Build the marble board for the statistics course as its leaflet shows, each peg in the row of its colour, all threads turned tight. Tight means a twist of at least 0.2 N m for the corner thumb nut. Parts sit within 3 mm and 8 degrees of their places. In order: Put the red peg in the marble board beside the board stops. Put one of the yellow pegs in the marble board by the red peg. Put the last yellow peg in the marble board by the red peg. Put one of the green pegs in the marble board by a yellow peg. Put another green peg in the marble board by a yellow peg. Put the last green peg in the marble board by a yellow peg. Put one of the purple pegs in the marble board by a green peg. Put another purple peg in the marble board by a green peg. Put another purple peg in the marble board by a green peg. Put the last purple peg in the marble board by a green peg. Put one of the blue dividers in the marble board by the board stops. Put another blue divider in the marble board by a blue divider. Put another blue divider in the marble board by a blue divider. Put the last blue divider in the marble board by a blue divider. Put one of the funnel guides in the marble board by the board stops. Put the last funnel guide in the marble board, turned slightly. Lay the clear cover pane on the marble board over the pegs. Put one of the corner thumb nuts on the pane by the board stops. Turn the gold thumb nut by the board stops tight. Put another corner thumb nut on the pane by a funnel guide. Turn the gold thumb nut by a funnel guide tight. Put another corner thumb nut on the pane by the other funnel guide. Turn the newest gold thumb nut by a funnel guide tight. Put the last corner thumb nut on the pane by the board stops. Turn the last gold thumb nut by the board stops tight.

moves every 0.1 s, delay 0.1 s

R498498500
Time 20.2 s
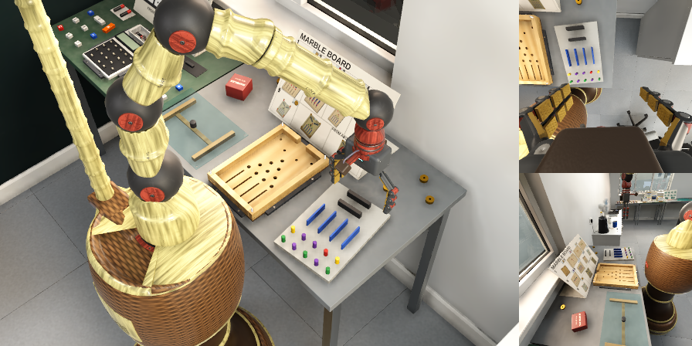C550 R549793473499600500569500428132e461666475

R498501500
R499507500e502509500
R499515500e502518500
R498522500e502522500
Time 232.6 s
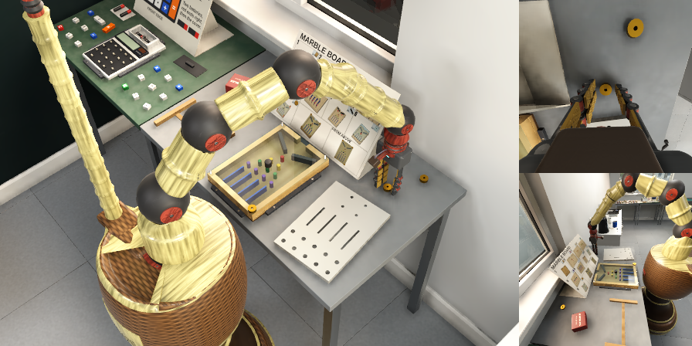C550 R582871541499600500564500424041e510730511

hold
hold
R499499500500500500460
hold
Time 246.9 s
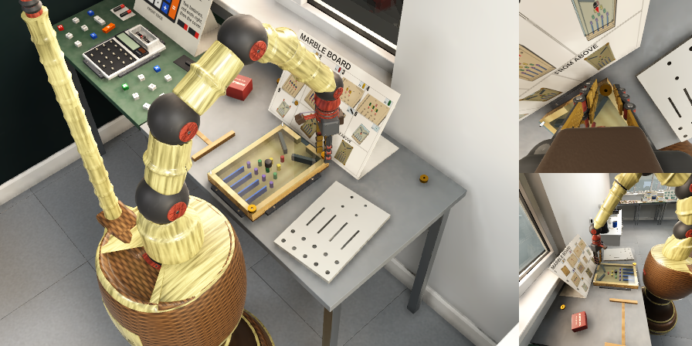C550 R536860566500600501529501404033e482713521

R500499499500441499500
R500498499500441499500
R500498499499441499500
R499498499499441500500
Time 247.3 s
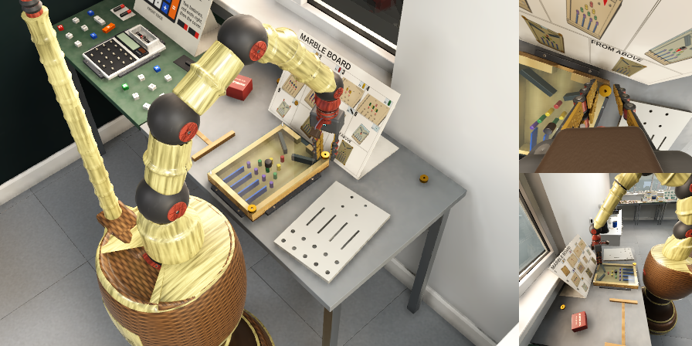C550 R537861566501600500596500474033e482713521

R499499499500441500500
R500499499500441500500
R500498498500441499500
R500498499500441499500
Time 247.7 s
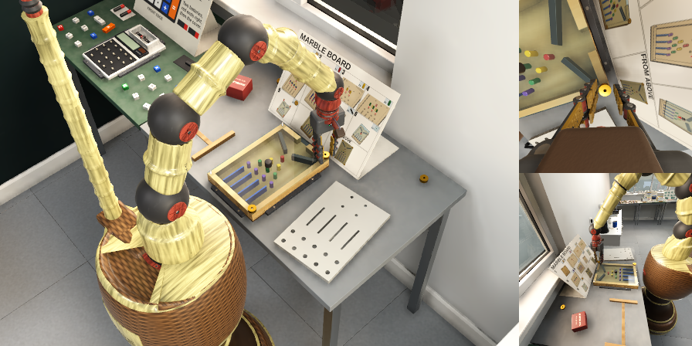C550 R537861566500600500587500550033e483713521

R499498499500441500500
R499499499500441500500
R500499499500442499500
R500498499500442499500
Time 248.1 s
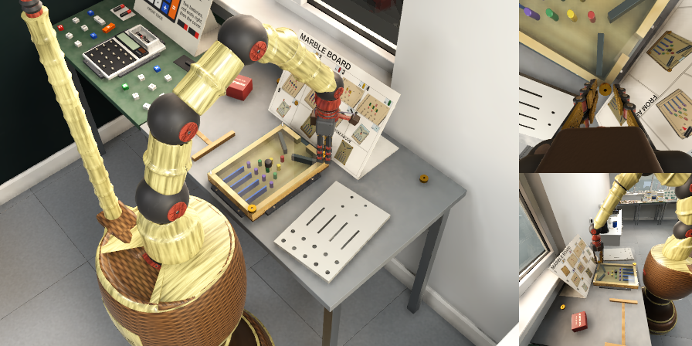C550 R537861566500600500516500599033e482713521

R499498499500445500500
R499498499500466500500
R500499499500488500500
hold
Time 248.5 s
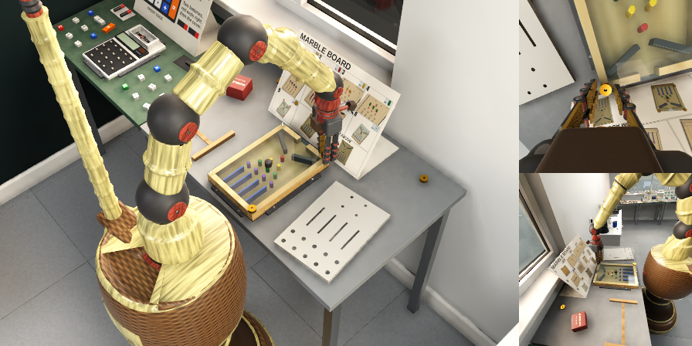C550 R537860566500600500454500589033e482713521

hold
R500498499500501500486
hold
hold
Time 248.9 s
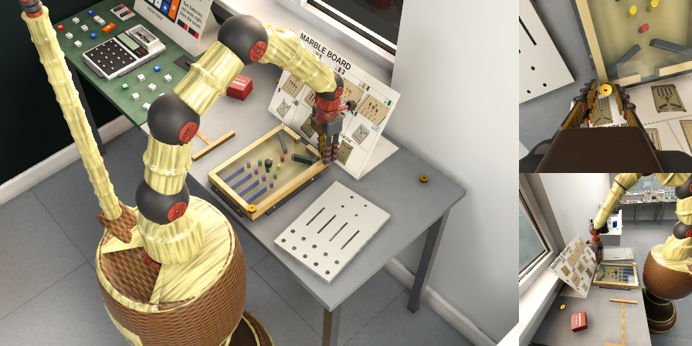C550 R537861566500600500454500589033e482713521

hold
R499498499501501500500
R499498499501506500500
R500499499500526500500
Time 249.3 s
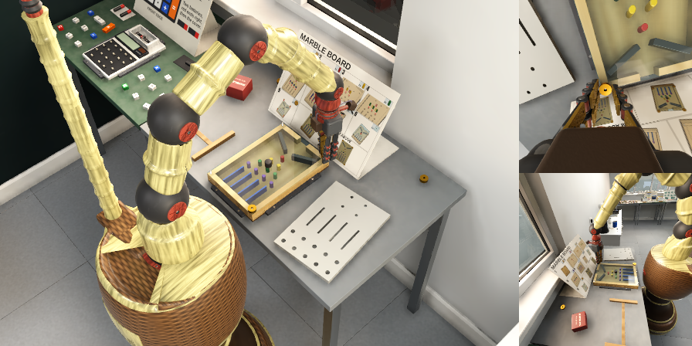C550 R537861566500600501456499590024e482713520

R500499499500547500492
R500499499500557500500
R500499499500559501500
R500499499500559501504
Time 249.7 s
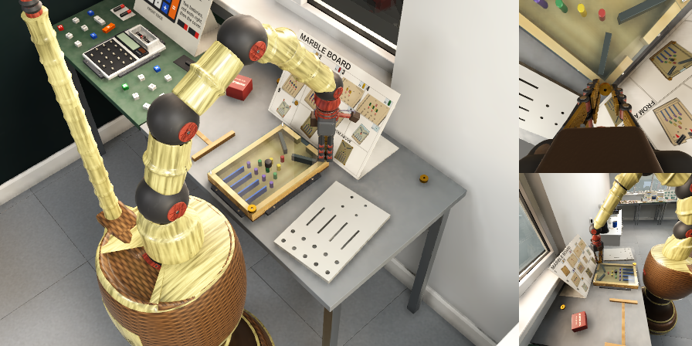C550 R537861566500600500534500594023e482713521

R499499499501559501500
R499499499501559500500
R499499500500559500500
R500499500500559501500
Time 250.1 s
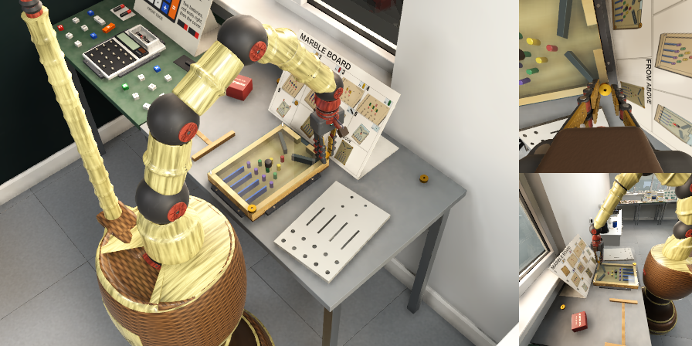C550 R537861566501600500591499542023e482713520

R500499500501559501500
R500499500501559500500
R500499500501559500500
R500499501501559500500
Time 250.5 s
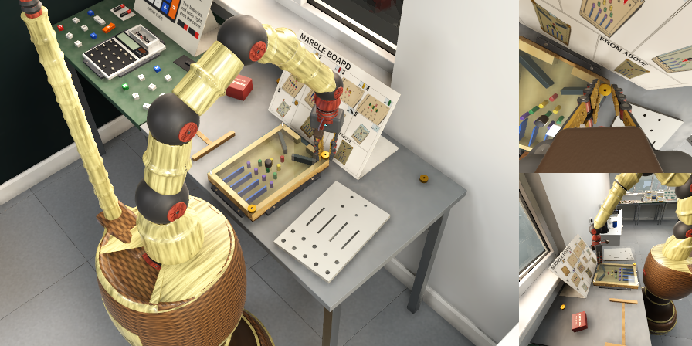C550 R536861566500600500584500446023e482713521

R500499501501559500500
R501499501501559500500
R501499500501560500500
R501499500501560500500
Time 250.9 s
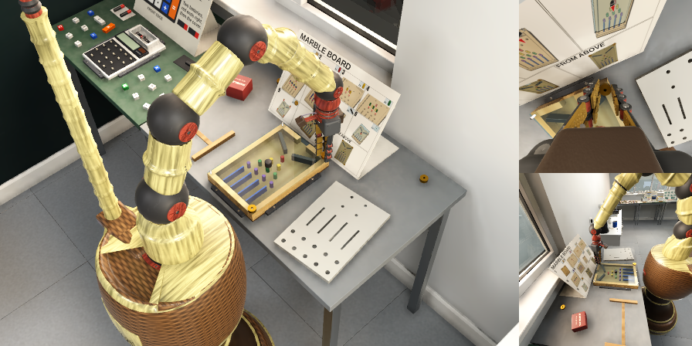C550 R536861566500600499521499402023e482713521

R501499500501559500500
R501499500501559500500
R501499500501559499500
R501499500501559499500
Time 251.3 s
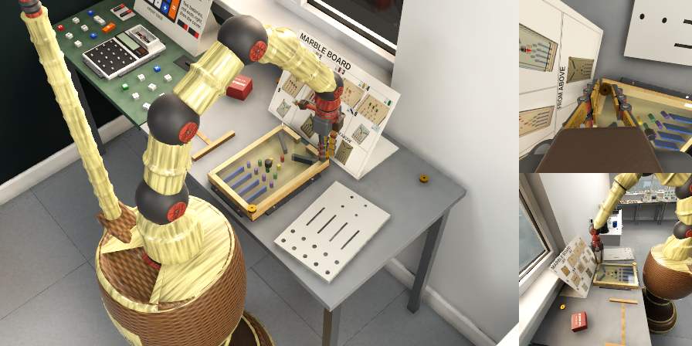C550 R536861566499600500437499423023e483714521

R501499499501559500500
R501499499501559500500
R501499499500559500500
R501499499500559500500
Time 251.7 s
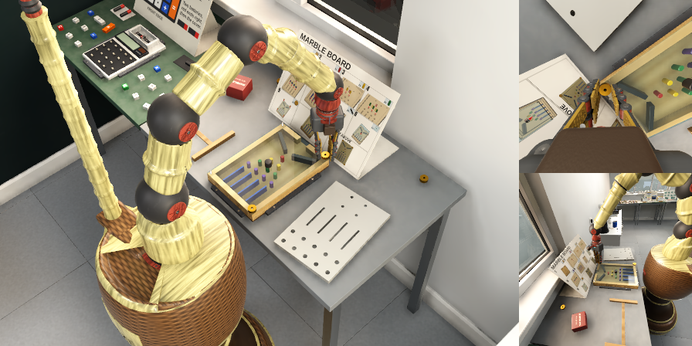C550 R536861566500600500401500512023e483714521

R501499499500555500500
R501499498500534500500
R501499498500512499500
hold
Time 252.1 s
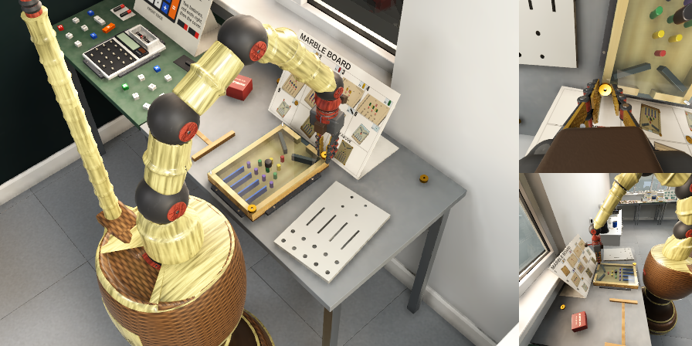C550 R536861566500600500420500560023e483714521

hold
R500498499500500500500
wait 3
R500499498500499500510
hold
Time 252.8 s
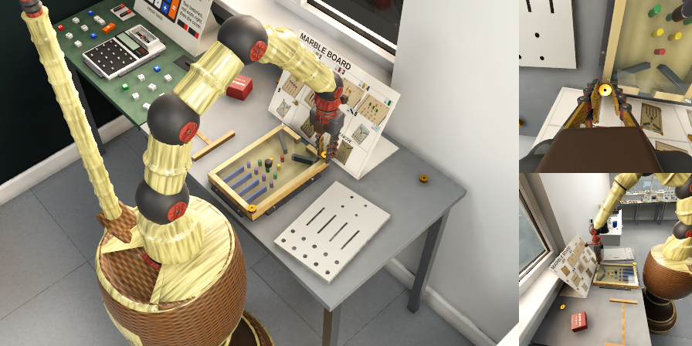C550 R536861566500600500421500561023e482713521

R501499498500499500500
hold
R500499499500499500500
R499498499500494500500
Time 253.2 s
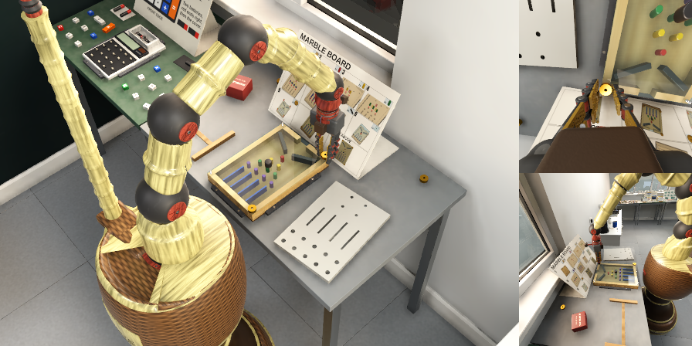C550 R537861566500600500420500560030e483714521

R499498499500474500500
R500498499500453499500
R500499499500443499500
R499499499500441500500
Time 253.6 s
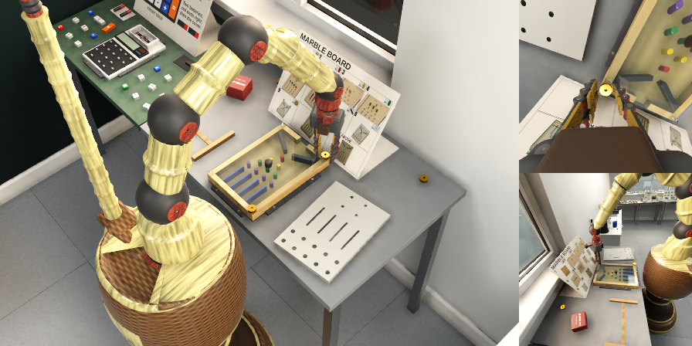C550 R537861566501600500401501515033e482713521

R499499499500441500500
R500498499500441500500
R500498499500441500500
R500498499500441500500
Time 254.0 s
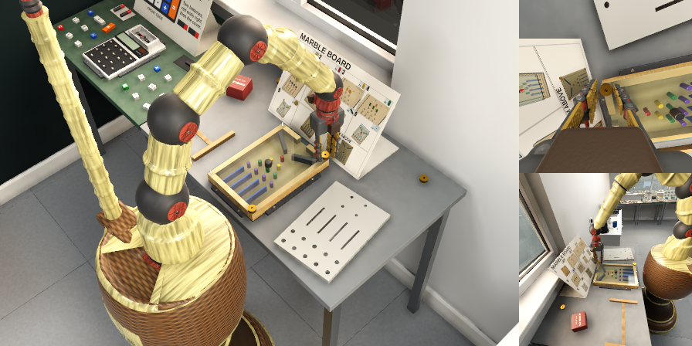C550 R537861566500600500419500441033e482713521

R500499498500441500500
R500499499500441499500
R499499499500441499500
R499498499500441500500
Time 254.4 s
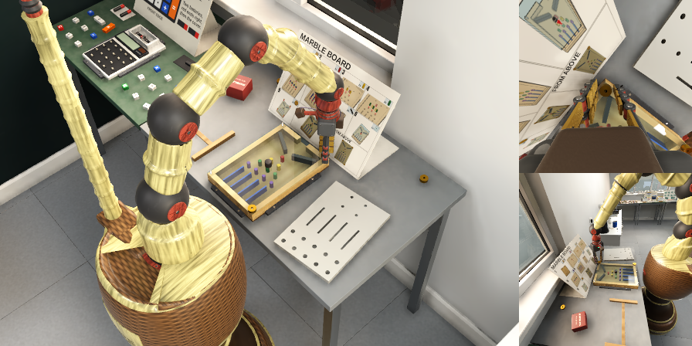C550 R537861566500600500496500400033e482714521

R500498499500441500500
R500498499500441499500
R500499499500441499500
R499499499499441499500
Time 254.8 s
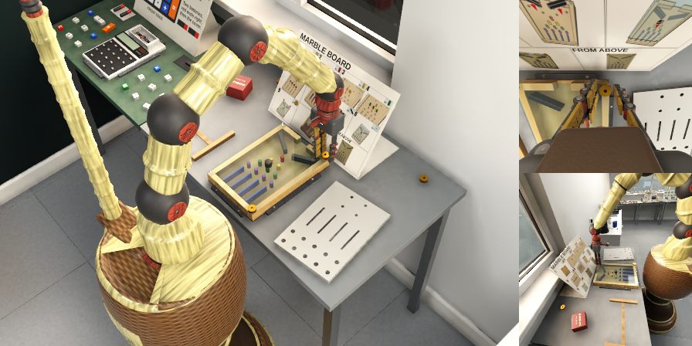C550 R537861566500600501576500434033e482713520

R500499499499441499500
R500498499500441500500
R500498499500441500500
R500498499500441500500
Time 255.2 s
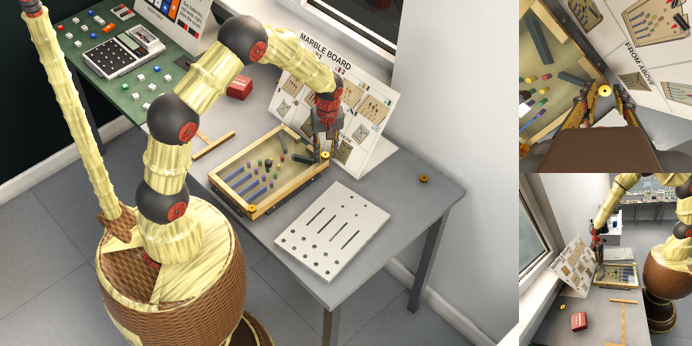C550 R537861566500600500598500518033e482714521

R499498499500441499500
R499499499500441499500
R499499499500441500500
R500498499500441500500
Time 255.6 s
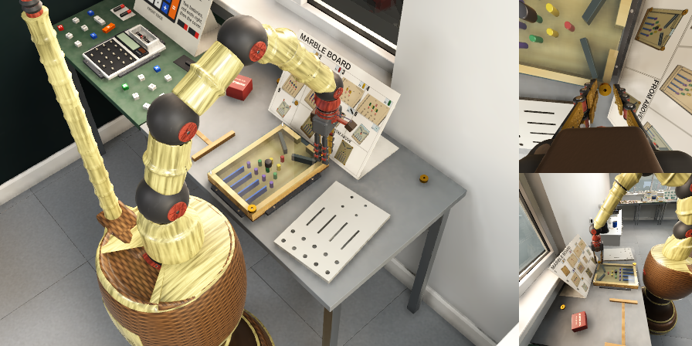C550 R536861566500600500537500593033e482714521

R500498499500441499500
R500498499500445499500
R499499499500466500500
hold
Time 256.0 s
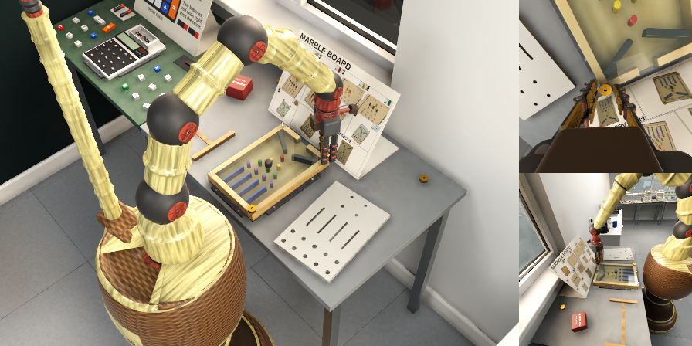C550 R537861566500600500462500593033e482713521

hold
R500498499500500500500
hold
R500498499500500500486
hold
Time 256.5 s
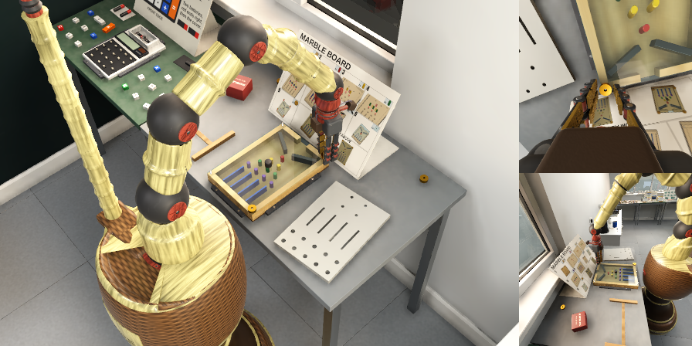C550 R537861566500600500453500588033e482714521

hold
R500499499500501500500
hold
R499498499501501500500
R499498499501505500500
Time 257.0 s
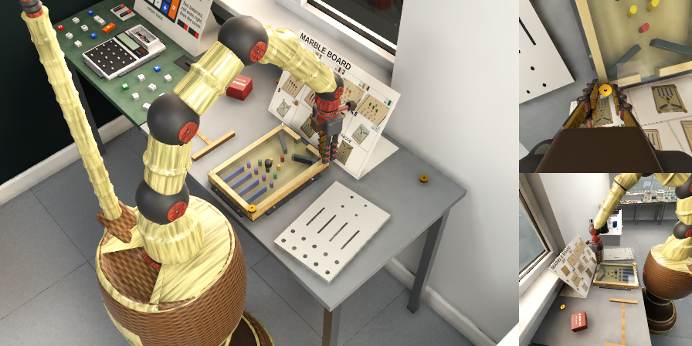C550 R537861566500600500454500589024e482714521

R499498499500526500500
R499498499500548500492
R499498499500557500500
R499498499501559501500
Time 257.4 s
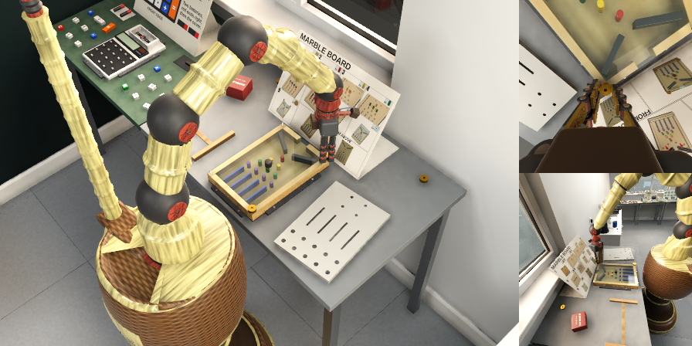C550 R537861566501600500501500600024e482714521

R499498499501559501500
R500498500500559501500
R500498500500559501500
R500498500501559500504
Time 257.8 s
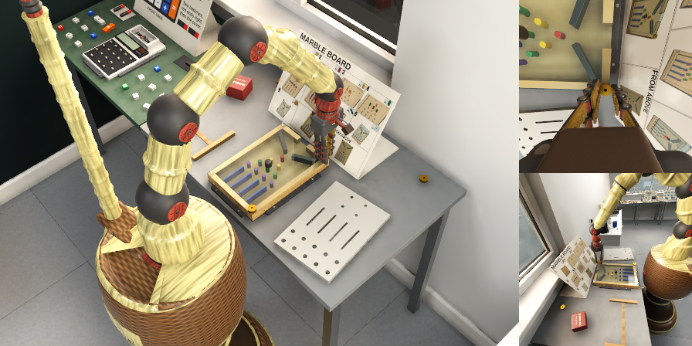C550 R537861566500600500585500552023e482714521

R500498500501559500500
R500498500501559500500
R500498500501559500500
R500498500501559501500
